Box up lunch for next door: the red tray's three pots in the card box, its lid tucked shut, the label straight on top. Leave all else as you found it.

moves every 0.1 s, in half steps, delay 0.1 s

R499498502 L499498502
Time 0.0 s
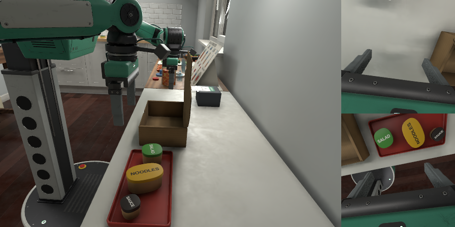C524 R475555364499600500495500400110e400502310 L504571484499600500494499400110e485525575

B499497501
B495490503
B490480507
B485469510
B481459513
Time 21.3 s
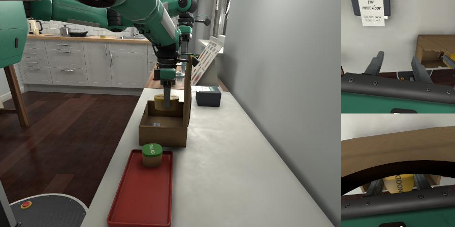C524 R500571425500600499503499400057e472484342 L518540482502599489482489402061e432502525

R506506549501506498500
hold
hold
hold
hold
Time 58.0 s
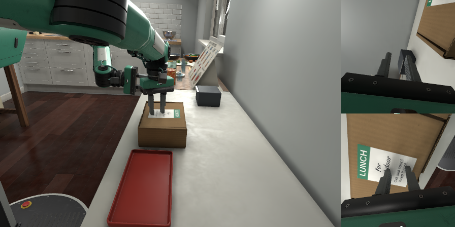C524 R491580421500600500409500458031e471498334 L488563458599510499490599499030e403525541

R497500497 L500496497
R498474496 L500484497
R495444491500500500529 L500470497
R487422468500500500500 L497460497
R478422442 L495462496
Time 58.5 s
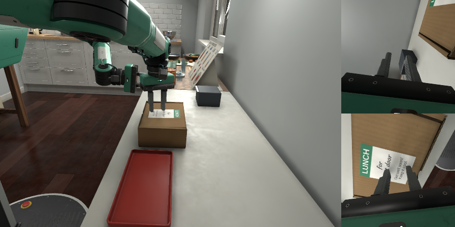C524 R491575420500600500409500458045e472495332 L488560458599510499490599499030e403524541

R475426424 L497476495
R473434420
R474442426e485462427
R477450437e485466440
R485468462 L497498500
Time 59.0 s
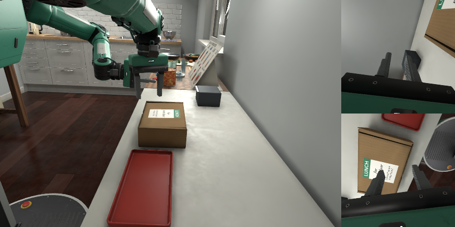C524 R485557403500600500409500458060e469484313 L488555458599510499490599500030e403523542

R493488484
hold
hold
hold
hold
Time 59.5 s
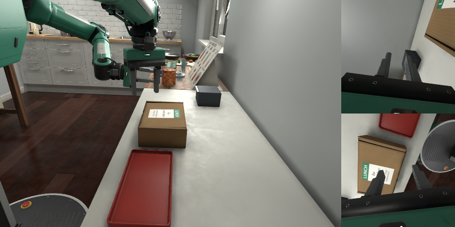C524 R483554398500600500409500458060e468481308 L488555458599510499490599500030e403522542

hold
hold
hold
hold
hold
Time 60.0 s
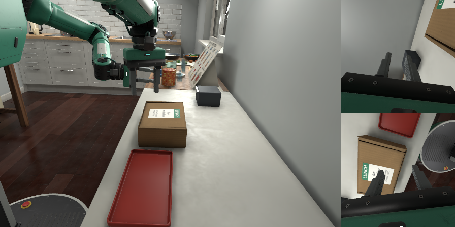C524 R483554398500600500409500458060e468481308 L488555458599510499490599500030e403522542

hold
hold
hold
hold
hold
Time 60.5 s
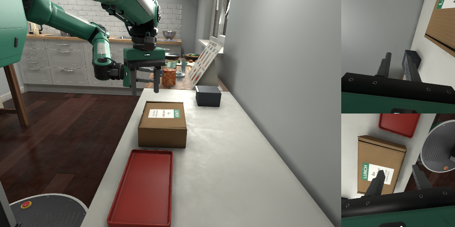C524 R483554398500600500409500458060e468481308 L488555458599510499490599500030e403522542

done
